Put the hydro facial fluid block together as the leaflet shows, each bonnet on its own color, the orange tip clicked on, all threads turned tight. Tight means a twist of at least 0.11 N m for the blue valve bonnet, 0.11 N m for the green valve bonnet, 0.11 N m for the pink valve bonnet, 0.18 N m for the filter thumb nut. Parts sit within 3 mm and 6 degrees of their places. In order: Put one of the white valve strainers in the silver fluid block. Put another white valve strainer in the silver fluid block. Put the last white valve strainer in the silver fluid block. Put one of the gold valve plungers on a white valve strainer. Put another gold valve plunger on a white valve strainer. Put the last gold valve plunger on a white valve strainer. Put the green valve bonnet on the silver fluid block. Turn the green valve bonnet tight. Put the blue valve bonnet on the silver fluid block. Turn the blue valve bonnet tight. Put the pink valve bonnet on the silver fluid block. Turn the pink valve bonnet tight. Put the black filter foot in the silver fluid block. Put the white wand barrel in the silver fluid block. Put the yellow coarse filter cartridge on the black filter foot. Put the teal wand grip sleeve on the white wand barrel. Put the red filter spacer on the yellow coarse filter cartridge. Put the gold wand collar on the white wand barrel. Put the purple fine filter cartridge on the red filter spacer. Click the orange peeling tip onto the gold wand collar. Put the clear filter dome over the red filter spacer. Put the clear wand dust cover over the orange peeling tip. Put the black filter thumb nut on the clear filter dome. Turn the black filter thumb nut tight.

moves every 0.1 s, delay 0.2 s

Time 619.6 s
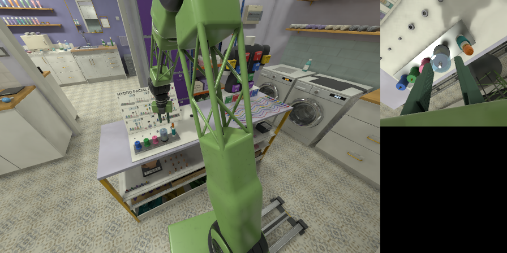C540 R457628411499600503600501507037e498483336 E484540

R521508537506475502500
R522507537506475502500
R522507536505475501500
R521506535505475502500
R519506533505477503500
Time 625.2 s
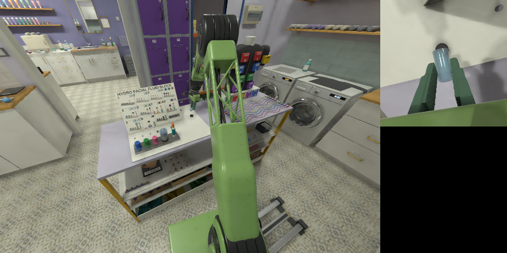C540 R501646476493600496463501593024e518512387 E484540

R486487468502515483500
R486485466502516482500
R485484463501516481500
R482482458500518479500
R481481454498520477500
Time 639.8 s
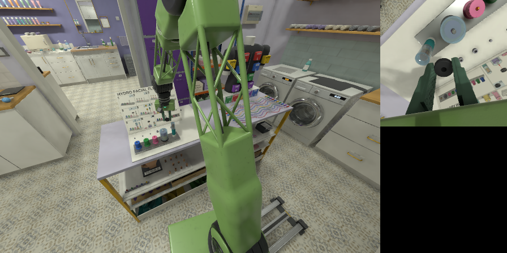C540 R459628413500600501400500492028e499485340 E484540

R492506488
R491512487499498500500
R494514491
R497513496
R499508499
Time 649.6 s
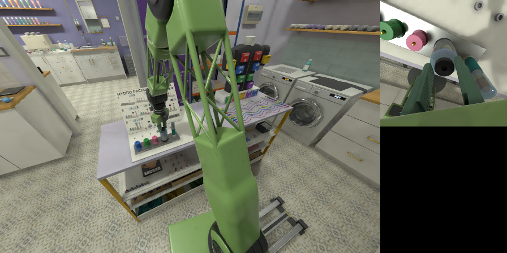C540 R453639404499600500538500592036e492487341 E484540

R500500500500461500500
R500500500500461500500
R500500500500460500500
R500500500500460500500
R500500500500470500488
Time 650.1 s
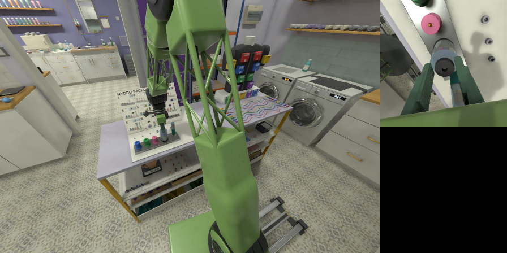C540 R453639404500600500464500593036e492487341 E484540

R500500500500486500500
R500500500
hold
R501500499500510500500
R501500499500526500500
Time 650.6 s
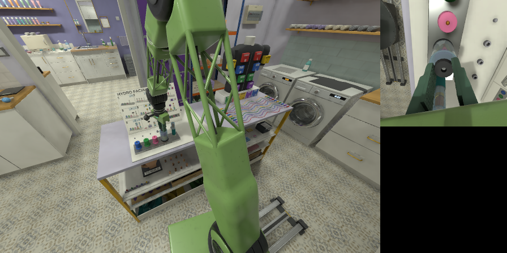C540 R453639404500600500428500569027e492487341 E484540

R501500499500536500500
R501500499500539500500
R501500499500540500500
R501500499500541500500
R501500499499541500500
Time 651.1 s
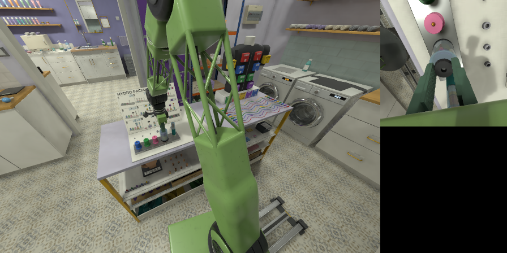C540 R453639404500600500467500594027e492487341 E484540

R501500498499540500500
R501500498500540500500
R501500498500541500500
R501500498499541500500
R501500498499540500500
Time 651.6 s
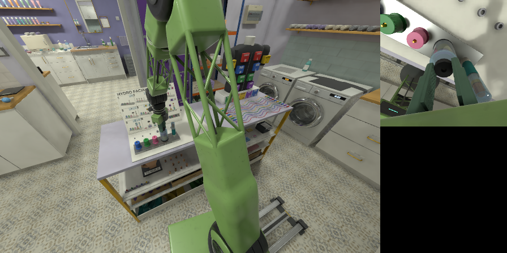C540 R453640404500600501541500591027e492487341 E484540

R501500498500540500500
R501500498500540500500
R501500497499540501500
R500500497499540501500
R500500497499541500500
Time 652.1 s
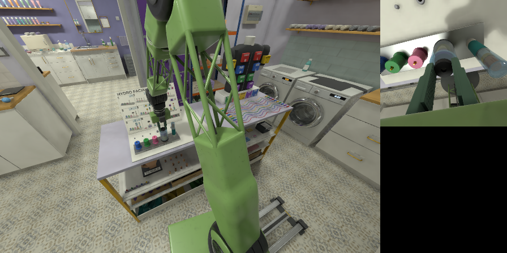C540 R453640404500600501592500538027e492487341 E484540

R500500498499541500500
R500500498499540500500
R500500498499540500500
R500500498499540501500
R499500498500540501500
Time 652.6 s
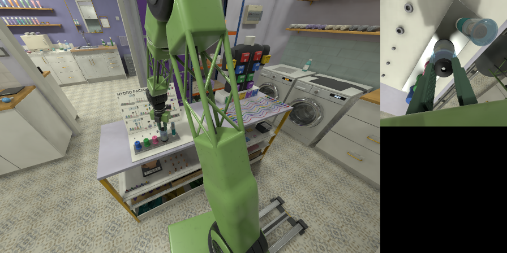C540 R453640404500600501593500464027e492487341 E484540

R499500498500540500500
R499500498499540500500
R499500498499540501500
R499500498500541501500
R499500498500541501500
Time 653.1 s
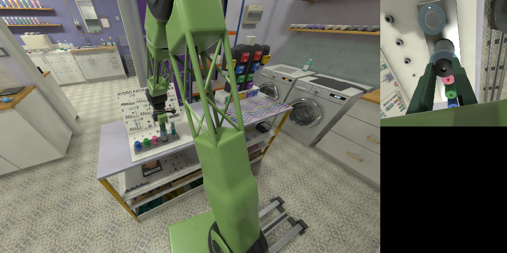C540 R453640404500600500544500410027e492487341 E484540

R499500498499531500500
R499500499499515500500
hold
hold
R499500499500501501509
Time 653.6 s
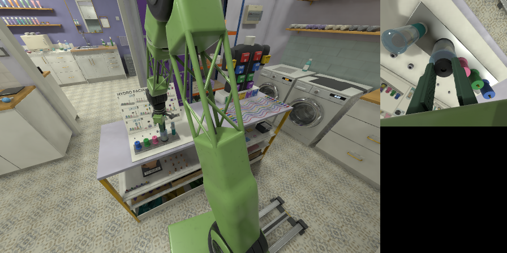C540 R453640404500600500487500401027e492487341 E484540

hold
hold
hold
R500500500500497500500
R500500500500482500500
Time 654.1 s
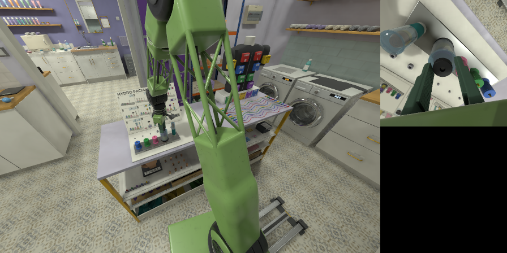C540 R453640404500600500486500401036e492487341 E484540

R500500500500467500500
R500500500500461499500
R500500500500460499500
R500500500500460500500
R500500500500460500500
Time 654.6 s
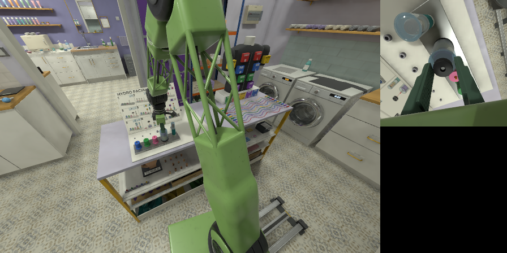C540 R453640404500600500528500404036e492487341 E484540

R500500500500460500500
R500500500500460500500
R500500500500460500500
R500500500500460500500
R500500500500459500500
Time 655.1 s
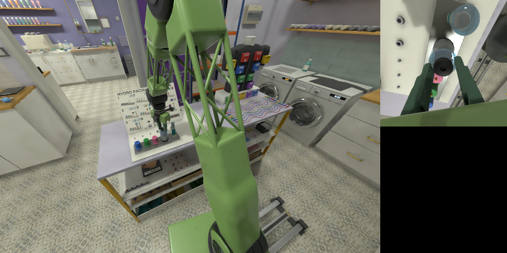C540 R453640404500600500587500451036e492487341 E484540

R500500500500459500500
R500500500500460500500
R500500500500460499500
R500500500501460499500
R500500500500460500500
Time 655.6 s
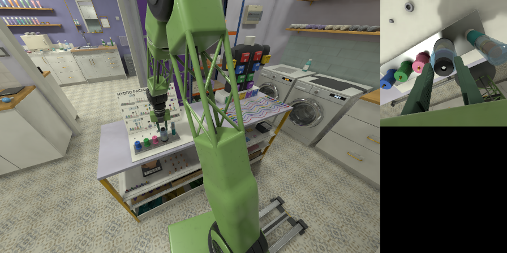C540 R453640404499600500596501527036e492487341 E484540

R500500500500460500500
R500500500500460500500
R500500499500459500500
R500500500500459500500
R500500500500460500500
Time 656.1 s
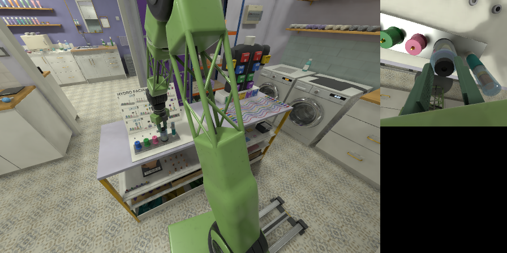C540 R453640404500600500550500587036e492487341 E484540

R500500500500460500500
R500500500500460500500
R500500500500460500500
R500500500501461500488
R500500500501474500500
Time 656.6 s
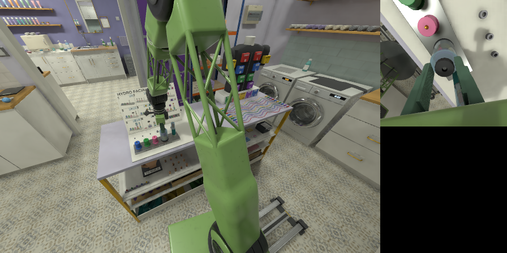C540 R453640404500600500475500597036e492487341 E484540

R500500500500490500500
hold
R501500499500501500500
R501500499500514500500
R501500499500530500500
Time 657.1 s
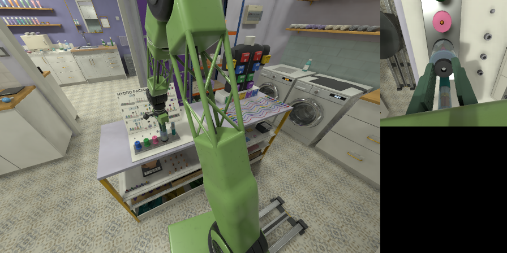C540 R453640404499600500439500579027e492487341 E484540

R501500499500538500500
R501500499499541500500
R501500499499541500500
R501500499500540500500
R501500498500540500500
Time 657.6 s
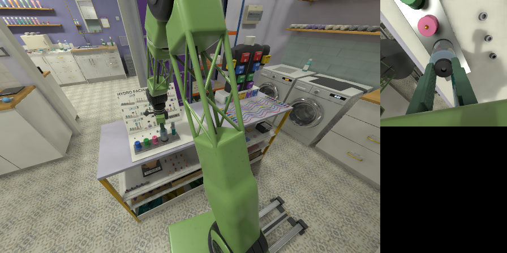C540 R453640404500600500486500599027e492487341 E484540

R501500498499541500500
R501500498499541500500
R501500498499540500500
R501500498499540500500
R501500498499541500500
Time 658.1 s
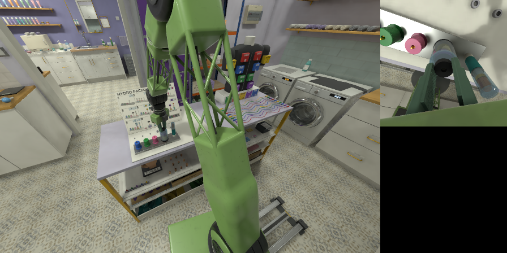C540 R453640404500600501558500581027e492487341 E484540

R500500498500541500500
R500500498500540500500
R500500498499540501500
R500500498499541501500
R500500498499541500500
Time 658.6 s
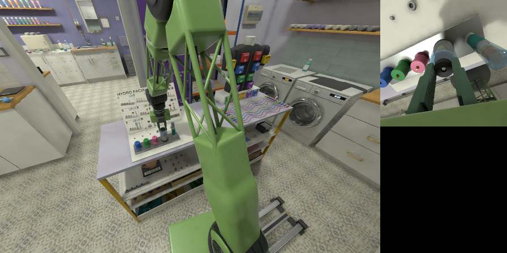C540 R453640404500600501598500520027e492487341 E484540

R500500498499540500500
R500500498500540501500
R500500498500541501500
R500500498499541500500
R499500498499540500500
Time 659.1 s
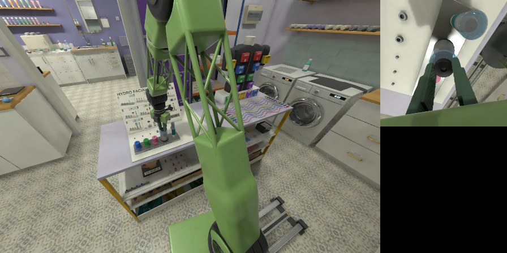C540 R453640404500600501585500447027e492487341 E484540

R499500498499540501500
R499500498499540501500
R499500498500541500500
R499500498500541500500
R499500499499539501500
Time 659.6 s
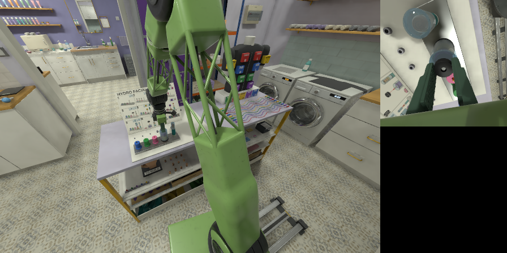C540 R453640404500600500526500403027e492487341 E484540

R499500499499527501500
hold
hold
R499500499500501500509
hold
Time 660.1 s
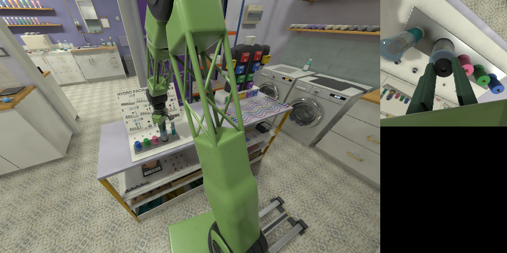C540 R453640404500600500473500404027e492487341 E484540

hold
hold
R500500500500500500500
R500500500500487500500
R500500500500470500500
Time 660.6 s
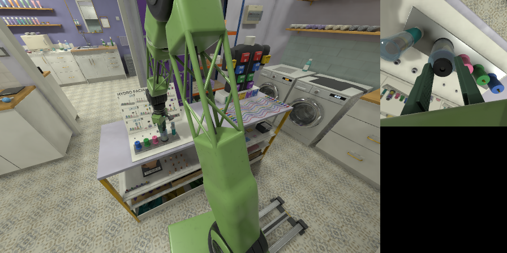C540 R453640404500600500472500404036e492487341 E484540

R500500500500461500500
R500500500500460500500
R500500500500460500500
R500500500500459500500
R500500500500459500500
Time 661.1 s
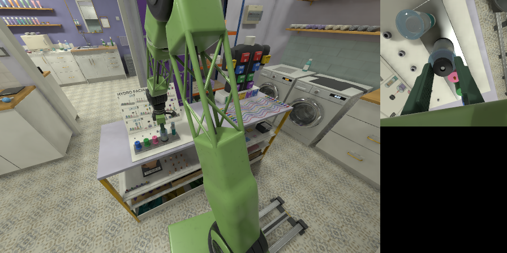C540 R453640404500600500532500405036e492487341 E484540

R500500500500460500500
R500500500500460500500
R500500500500460500500
R500500500500460500500
R500500500500460499500
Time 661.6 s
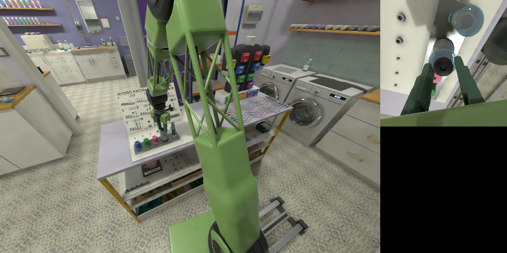C540 R453640404500600500590500456036e492487341 E484540

R500500500500460499500
R500500500500460500500
R501500500500459500500
R500500500500459500500
R500500500500460500500
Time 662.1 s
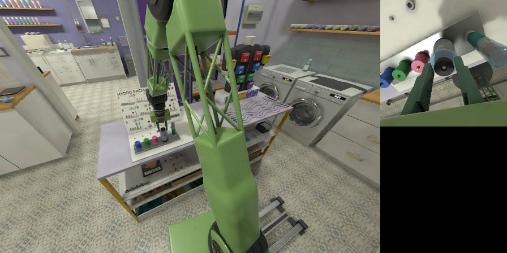C540 R453640404500600500595500531036e492487341 E484540

R500500500500460500500
R500500500500460500500
R500500500500460500500
R500500500500460500500
R500500500501460500500
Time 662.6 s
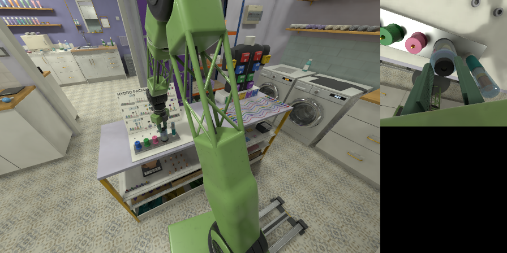C540 R453640404500600500546500589036e492487341 E484540

R500500500501460500500
R500500500500459500500
R500500500500460500488
R500500500500471500500
R500500500500487500500
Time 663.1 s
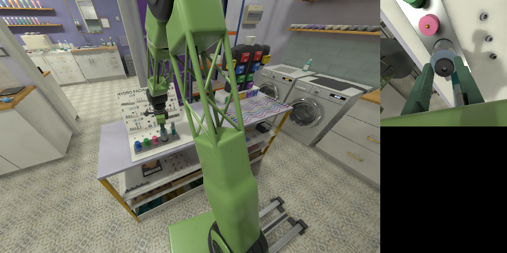C540 R453640404500600500470500595036e492487341 E484540

hold
hold
R500500499500511499500
R500500499500527500500
R500500499500537500500
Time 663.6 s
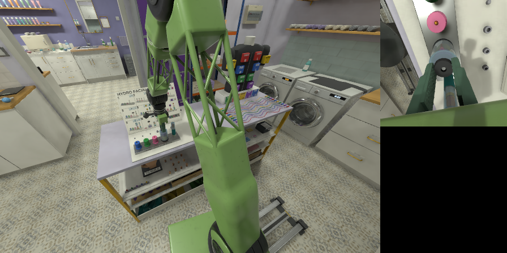C540 R453640404500600500454500589027e492487341 E484540

R500500499500540500500
R500500499500540500500
R500500499500540500500
R500500499500541500500
R500500499500541501500
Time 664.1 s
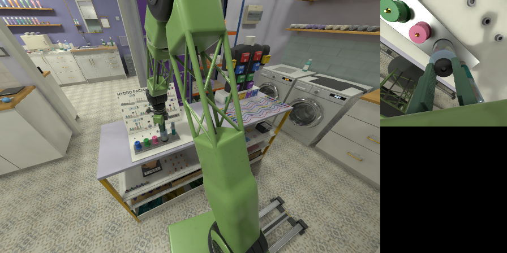C540 R453640404500600500521500598027e492487341 E484540

R500500499500540501500
R500500498499540500500
R500500498499540500500
R500500498499540501500
R500500498499541501500
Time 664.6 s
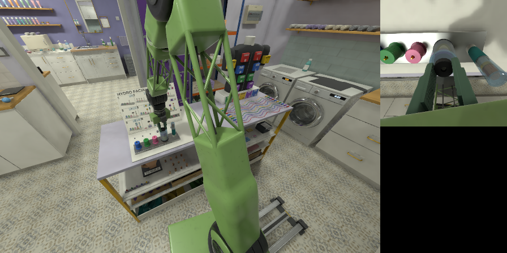C540 R453640404500600501582500557027e492487341 E484540

R500500498499541500500
R500500498500540500500
R500500498500540500500
R500500498499540501500
R500500498499541501500
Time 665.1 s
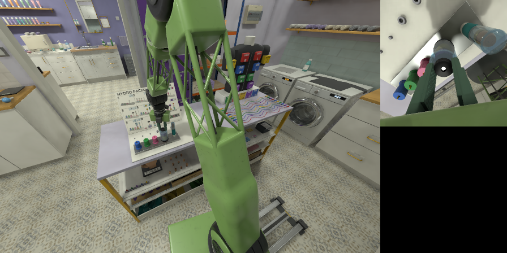C540 R453640404500600501599500485027e492487341 E484540

R500500499499541500500
R500500499500540500500
R500500499500540500500
R500500498500540501500
R500500499500540501500
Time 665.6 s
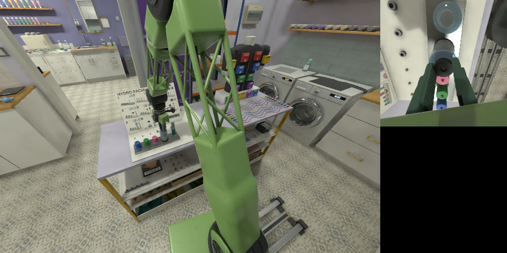C540 R453640404500600500561500421027e492487341 E484540

R500500499499540500500
R500500499499541500500
R500500499499541500500
R500500499500540500500
R500500499500529500500
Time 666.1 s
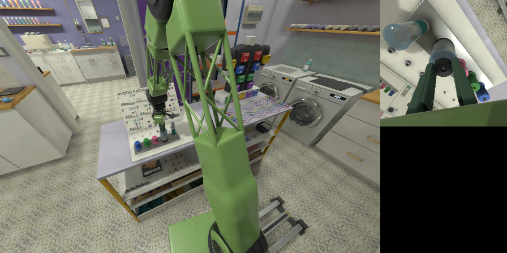C540 R453640404500600500490500401027e492487341 E484540

R500500499500513500500
hold
hold
R500500499500501500509
hold
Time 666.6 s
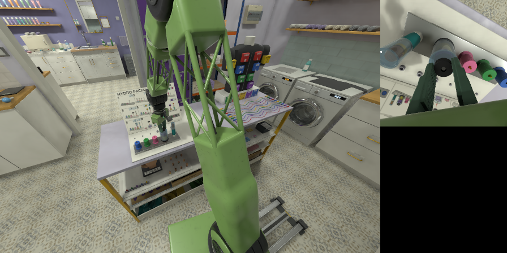C540 R453640404500600500458501409027e492487341 E484540

hold
hold
R500500500500496500500
R500500500500481500500
R500500500500466500500
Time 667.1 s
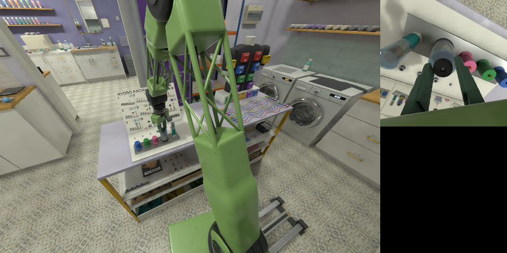C540 R453640404500600500458501409036e492487341 E484540

R500500500500460500500
R500500500500460500500
R500500500500460500500
R500500500500460500500
R500500500500460500500
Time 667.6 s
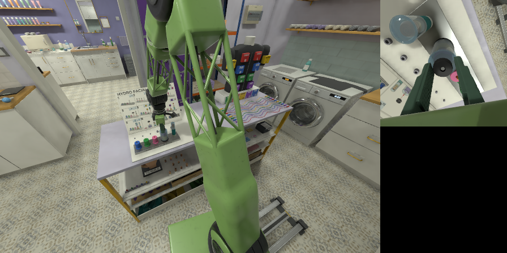C540 R453640404500600500522500402036e492487341 E484540

R500500500500460500500
R500500500500459499500
R500500500500459499500
R500501500500460500500
R500500500500460500500
